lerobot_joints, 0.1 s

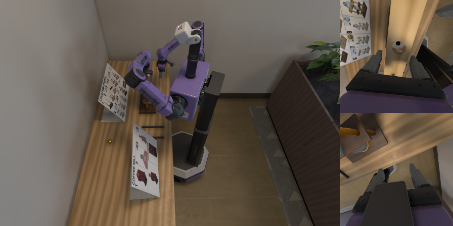R joints 156 68 17 140 -60 -82 75, 340 -267 933, 0 0 -100, 10 -99 0, 71. L joints 130 5 65 99 -27 -81 -148, 394 -62 1027, 0 0 -100, -93 -37 0, 74. Torso joints 748. Base. Camera -127 950 2109, 18 -58 -80, -94 -34 4
{"right_j1.pos": 156.0, "right_j2.pos": 68.2, "right_j3.pos": 16.6, "right_j4.pos": 140.2, "right_j5.pos": -60.2, "right_j6.pos": -82.1, "right_j7.pos": 74.5, "right_grip.pos": 76, "left_j1.pos": 129.8, "left_j2.pos": 4.7, "left_j3.pos": 65.4, "left_j4.pos": 98.6, "left_j5.pos": -27.5, "left_j6.pos": -81.3, "left_j7.pos": -147.9, "left_grip.pos": 79, "t1.pos": 747.5, "forward.pos": 0.0, "left.pos": 0.0, "turn_left.pos": 0.0}

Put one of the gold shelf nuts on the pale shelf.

{"right_j1.pos": 155.9, "right_j2.pos": 68.1, "right_j3.pos": 16.7, "right_j4.pos": 140.3, "right_j5.pos": -60.2, "right_j6.pos": -82.1, "right_j7.pos": 74.6, "right_grip.pos": 76, "left_j1.pos": 133.4, "left_j2.pos": 8.0, "left_j3.pos": 65.7, "left_j4.pos": 99.6, "left_j5.pos": -23.5, "left_j6.pos": -84.5, "left_j7.pos": -146.0, "left_grip.pos": 79, "t1.pos": 747.6, "forward.pos": 0.1, "left.pos": 0.0, "turn_left.pos": 0.0}
